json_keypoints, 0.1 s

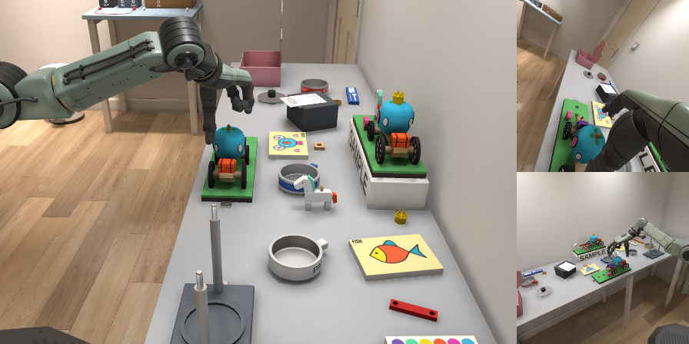R 601 -177 151, 15 6 -99, 90 40 16, 115, tips 19 -13 148, 31 124 150, 8 125 150, -13 48 79. Base. Camera 90 -982 558, 52 70 -49, 81 -59 0
{"arm": {"points": [583.2, -184.7, 268.9, 540.3, -203.7, 139.4, 662.4, -150.1, 161.7], "thumb": [19.4, -12.8, 147.5], "index": [30.6, 124.1, 149.6], "middle": [8.5, 125.0, 149.6], "ring": [-13.4, 48.3, 79.3]}, "base": [0.0, 0.0, 0.000]}

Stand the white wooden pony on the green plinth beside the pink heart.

{"arm": {"points": [583.0, -183.4, 281.8, 544.5, -200.4, 153.1, 657.9, -150.7, 173.8], "thumb": [19.4, -6.8, 148.5], "index": [30.6, 118.1, 149.6], "middle": [8.5, 113.0, 149.6], "ring": [-13.3, 48.4, 79.0]}, "base": [0.2, 0.0, 0.000]}
